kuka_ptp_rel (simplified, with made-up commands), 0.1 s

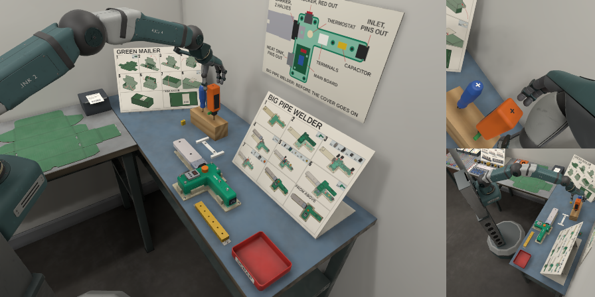R joints 39 62 47 32 0, 675 -483 1039, 2 -1 -100, 77 -64 2, 67, tips 15 6 124, 21 87 125, 4 88 125. Torso joints 720. Base. Camera -374 -524 1520, 80 0 -61, 1 -100 1

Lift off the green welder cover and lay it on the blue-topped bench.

PTP_REL {A1 0.05, A2 -4.85, A3 8.77, A4 -3.91, A5 -0.04}
GRIP(66.6)
